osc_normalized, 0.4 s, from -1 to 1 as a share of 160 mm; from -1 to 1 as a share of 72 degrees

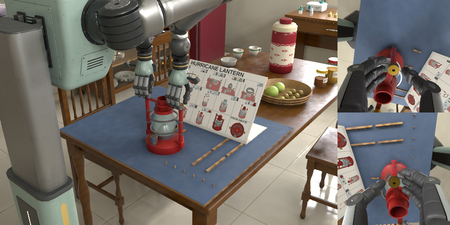R 472 -100 238, 0 0 -100, -100 3 0, 35, tips 0 -27 145, 23 25 147, 0 26 147, -23 25 147. L 469 80 239, 0 0 -100, 97 25 0, 35, tips 0 27 145, 23 -25 147, 0 -25 147, -23 -25 147. Base. Camera -575 -951 863, 68 59 -44, 65 -76 -3

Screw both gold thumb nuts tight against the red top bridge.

[-0.004, 0.007, 0.003, -0.001, 0.002, 0.690, 0.45, 0.000, 0.000, 0.000, 0.000, 0.000, 0.000, 0.000, 0.000, 0.000, 0.000, 0.000, 0.000, -0.002, 0.000, -0.004, -0.001, 0.000, 0.690, 0.45, 0.000, 0.000, 0.000, 0.000, 0.000, 0.000, 0.000, 0.000, 0.000, 0.000, 0.000, 0.000, 0.000, 0.000, 0.000]
